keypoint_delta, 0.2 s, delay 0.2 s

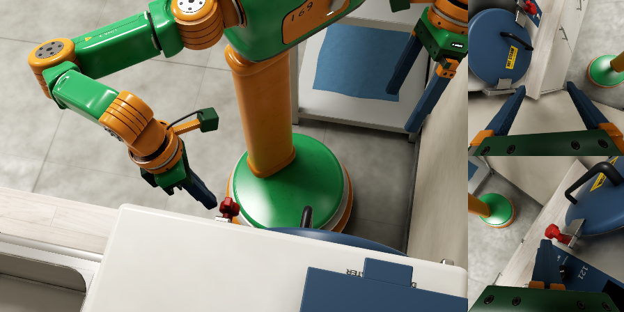R -131 876 333, 33 93 -15, 24 -24 -94, 0. L 165 802 442, -36 84 -41, -15 38 91, 80. Camera 1992, -9 90 42, 99 10 0

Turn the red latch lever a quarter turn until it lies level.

R516495494499501501499501501 L500500499499500500499501500
